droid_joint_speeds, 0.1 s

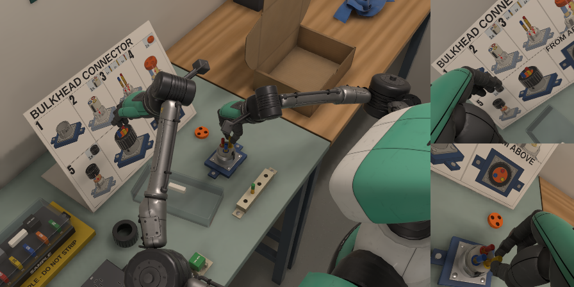R joints 69 47 -60 116 41 -94 69, 522 -154 91, -1 1 -100, 97 -22 -2, 0, tips 16 38 124, 16 57 126, 6 45 63, -10 43 56, -22 42 51. L joints 93 21 -59 85 50 -97 51, 601 48 245, 0 0 -100, -100 0 0, 96, tips 15 12 123, 21 -106 124, 4 -106 125, -13 -107 122, -28 -104 102. Torso joints 237. Camera 25 539 1079, 40 -51 -77, -78 -62 0

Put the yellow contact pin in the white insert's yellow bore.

[-0.06, 0.03, -0.02, -0.01, -0.05, 0.07, 0.00, 1.00, 0.000, 0.000, 0.000, 0.000, 0.000, 0.000, 0.000, 0.000, 0.000, 0.000, 0.000, 0.000, 0.000, 0.000, 0.000, 0.00, 0.00, 0.00, 0.00, 0.00, 0.00, 0.00, 0.00, 0.000, 0.000, 0.000, 0.000, 0.000, 0.000, 0.000, 0.000, 0.000, 0.000, 0.000, 0.000, 0.000, 0.000, 0.000, 0.000]
